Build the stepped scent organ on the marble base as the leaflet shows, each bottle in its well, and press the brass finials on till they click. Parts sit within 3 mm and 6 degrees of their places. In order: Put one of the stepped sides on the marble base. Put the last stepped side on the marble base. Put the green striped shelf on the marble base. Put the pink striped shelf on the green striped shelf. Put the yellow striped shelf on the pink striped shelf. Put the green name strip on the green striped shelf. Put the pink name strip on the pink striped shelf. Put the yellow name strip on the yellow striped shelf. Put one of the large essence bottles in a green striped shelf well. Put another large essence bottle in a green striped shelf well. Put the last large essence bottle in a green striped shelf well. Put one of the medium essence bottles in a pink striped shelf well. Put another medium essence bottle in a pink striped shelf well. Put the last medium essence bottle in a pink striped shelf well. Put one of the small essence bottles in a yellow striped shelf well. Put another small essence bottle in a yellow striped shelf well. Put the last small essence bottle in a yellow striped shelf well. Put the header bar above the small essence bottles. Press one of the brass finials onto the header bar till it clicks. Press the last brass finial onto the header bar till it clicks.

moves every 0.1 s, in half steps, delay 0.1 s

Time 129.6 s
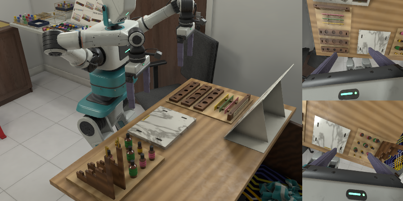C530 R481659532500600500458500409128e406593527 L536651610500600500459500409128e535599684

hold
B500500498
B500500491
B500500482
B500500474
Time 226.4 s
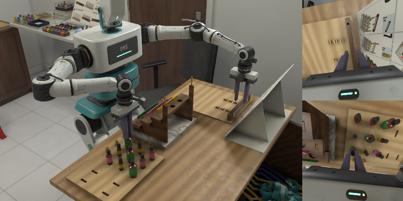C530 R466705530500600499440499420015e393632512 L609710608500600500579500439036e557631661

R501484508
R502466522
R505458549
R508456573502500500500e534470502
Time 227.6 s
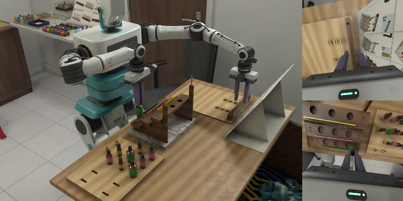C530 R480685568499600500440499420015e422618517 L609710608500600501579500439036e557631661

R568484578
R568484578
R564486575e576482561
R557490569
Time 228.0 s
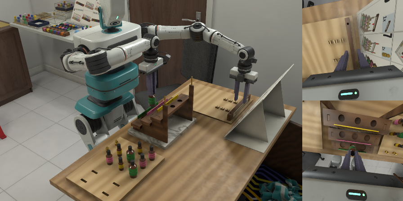C530 R495681586499600500440499420015e444614528 L609710608500600501579500439036e557631661

R541502549
R523516527
R511534509
R504544502
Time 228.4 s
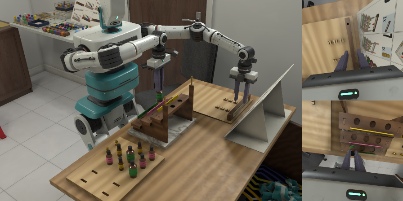C530 R503683595500600500440500420015e454613537 L609710608500600500579500439036e557631661

R500536500
R498524500
R500512498
R500504500
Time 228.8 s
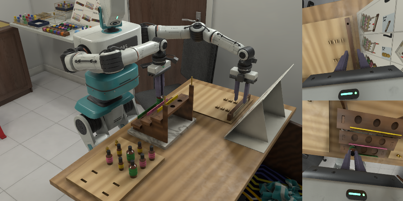C530 R503690595500600500440500420015e456617537 L609710608500600500579500439036e557631661

hold
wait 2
R498504500
R496508500
R496510500
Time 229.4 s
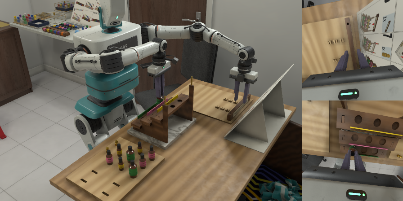C530 R503691595500600500440500420015e456618537 L609710608500600500579500439036e557631661

R498512498
R500514498
R500516500
R500510502
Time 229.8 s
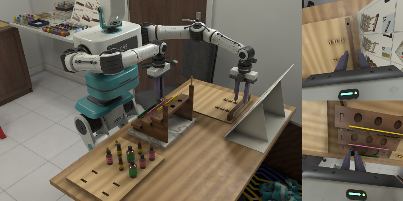C530 R503694595500600500440500420015e456619536 L609710608500600500579500439036e557631661

hold
hold
R500502500500500500514
hold
hold
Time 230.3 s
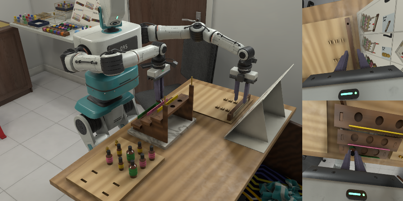C530 R502695595500600500440500420015e456620536 L609710608500600500579500439036e557631661

hold
hold
hold
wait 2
R500480500500500500505
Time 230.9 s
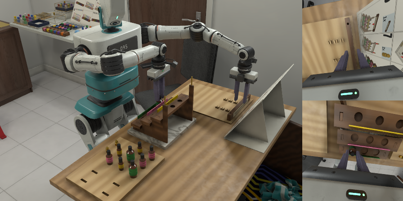C530 R502695595500600500440500420029e456620536 L609710608500600500579500439036e557631661

R498464496
R492466477
R483476454
R475484431e446492456
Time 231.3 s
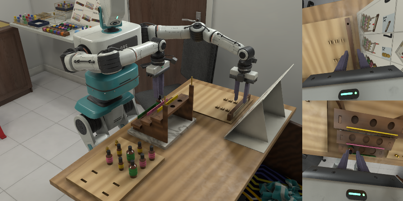C530 R501689591500600500440500420029e454617535 L609710608500600500579500439036e557631661

R469492414e433498448
R466496408e427506448
R466496406e427508454
R466496406e424508460
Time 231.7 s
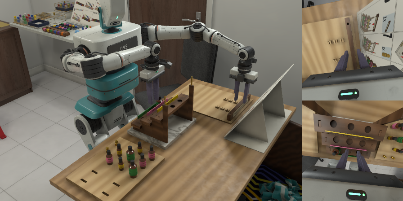C530 R494687572500600500440500420034e439617524 L609710608500600500579500439036e557631661

R466496406
R466494406
R466496406
R464498406
